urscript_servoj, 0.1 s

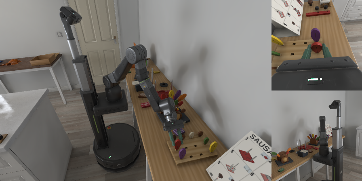R joints 56 55 87 -106 28 131, 389 -626 87, 0 -78 -62, -100 1 0, 37. Torso joints 455. Base. Camera 107 -1051 744, 13 84 -53, 98 -19 -5
servoj([0.9698, 0.9633, 1.5131, -1.8475, 0.4834, 2.2891])
rq_move(170)
set_torso([0.455])
set_base([0.000, 0.000, 0.0000])

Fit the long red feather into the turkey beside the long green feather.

servoj([0.9663, 0.9531, 1.5129, -1.8242, 0.4829, 2.2658])
rq_move(255)
